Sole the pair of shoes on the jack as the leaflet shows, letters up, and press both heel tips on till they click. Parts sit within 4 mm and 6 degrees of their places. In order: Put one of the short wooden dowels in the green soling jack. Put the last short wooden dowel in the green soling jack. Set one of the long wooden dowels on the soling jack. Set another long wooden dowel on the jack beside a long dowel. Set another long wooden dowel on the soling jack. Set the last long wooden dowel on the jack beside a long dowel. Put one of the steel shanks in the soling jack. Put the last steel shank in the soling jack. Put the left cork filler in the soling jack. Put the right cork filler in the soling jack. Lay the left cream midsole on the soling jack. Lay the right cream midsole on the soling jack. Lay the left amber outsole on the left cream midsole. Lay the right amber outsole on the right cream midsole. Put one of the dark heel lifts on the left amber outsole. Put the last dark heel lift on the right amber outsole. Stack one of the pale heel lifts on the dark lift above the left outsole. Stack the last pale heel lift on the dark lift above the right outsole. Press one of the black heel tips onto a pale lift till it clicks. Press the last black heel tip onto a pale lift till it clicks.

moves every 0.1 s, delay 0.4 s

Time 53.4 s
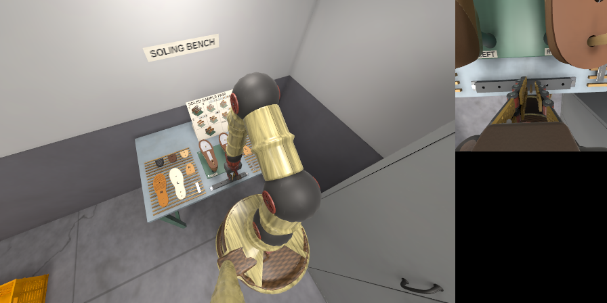C558 R509727347500600501591500542018e518557323

hold
R500497500
R500491500
R501482499
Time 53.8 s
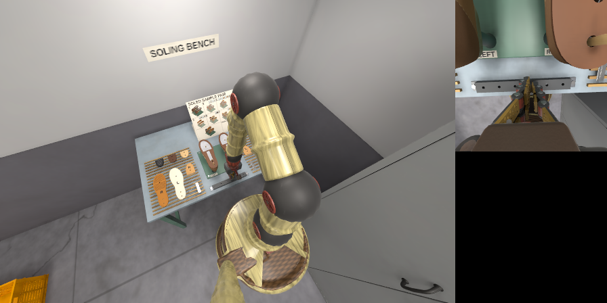C558 R509727347500600501591500542005e518557323

R501470500
R501460500
R501452503
R501448505
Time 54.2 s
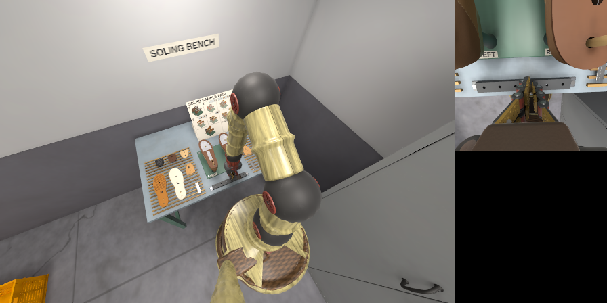C558 R509726347500600501591500542004e518556321

R501446510
R500447515
R500452524
R500460534
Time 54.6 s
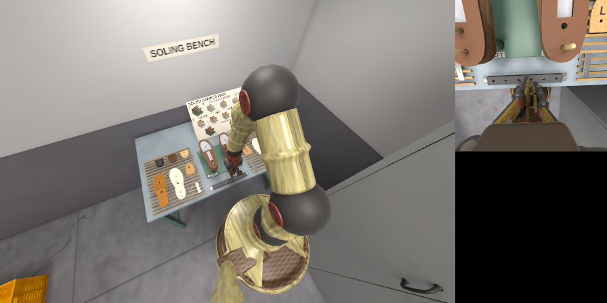C558 R509711348500600502591500542004e523545309

R500475544
R500490549
R500507544
R500518533
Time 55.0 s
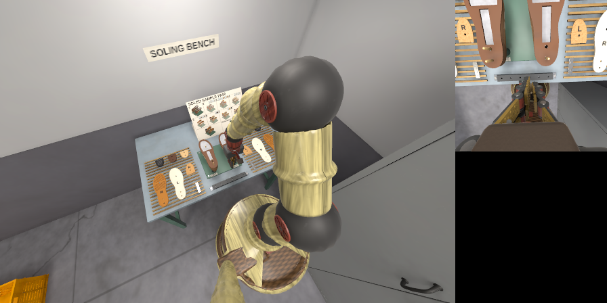C558 R509689354500600502591500542004e529535296

R501520517
R501515505
R501507499
R501502498
